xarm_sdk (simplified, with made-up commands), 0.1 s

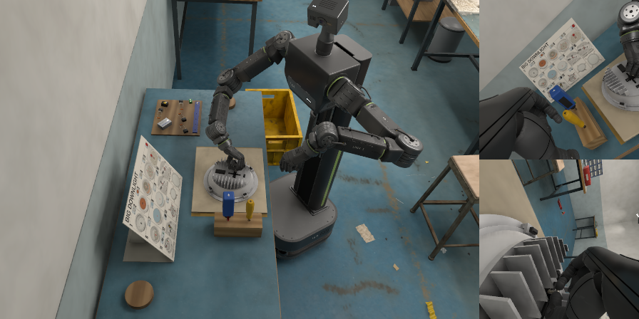R 474 60 64, 32 47 -82, -78 62 5, 0, tips 15 29 90, 16 46 92, 5 36 59, -9 34 52, -18 34 47. L 419 328 321, 0 0 -100, -91 42 0, 25, tips 13 -13 105, 13 -65 105, 5 -36 63, -8 -34 55, -18 -33 50. Base. Camera 1116 1035 1410, -38 -56 -74, -86 51 5
right.set_servo_cartesian([473.7, 59.8, 64.0, 176.2, 34.5, -130.4])
right.set_gripper_position(0)
right.move_thumb(15.0, 29.0, 90.3)
right.move_index(15.6, 46.1, 91.5)
right.move_middle(5.1, 36.4, 59.3)
right.move_ring(-8.7, 34.5, 52.3)
right.move_little(-18.2, 33.8, 47.4)
left.set_servo_cartesian([419.4, 328.0, 321.1, 179.8, -0.1, -114.7])
left.set_gripper_position(265)
left.move_thumb(12.8, -13.1, 104.6)
left.move_index(12.8, -65.4, 105.4)
left.move_middle(5.4, -36.2, 62.7)
left.move_ring(-8.4, -34.3, 55.4)
left.move_little(-17.6, -33.0, 49.9)
base.move(0.0, 0.0, 0.0)

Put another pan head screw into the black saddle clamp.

right.set_servo_cartesian([474.1, 59.8, 63.6, 176.5, 34.9, -130.2])
right.set_gripper_position(6)
right.move_thumb(15.2, 30.8, 89.4)
right.move_index(15.7, 44.7, 90.8)
right.move_middle(5.0, 36.4, 59.2)
right.move_ring(-8.8, 34.7, 52.2)
right.move_little(-17.9, 33.3, 47.8)
left.set_servo_cartesian([419.5, 328.1, 321.0, 179.8, -0.1, -114.7])
left.set_gripper_position(269)
left.move_thumb(13.0, -13.1, 104.7)
left.move_middle(4.6, -36.2, 62.3)
left.move_ring(-8.5, -33.6, 55.0)
left.move_little(-17.3, -32.9, 49.9)
base.move(0.0, -0.1, 0.0)
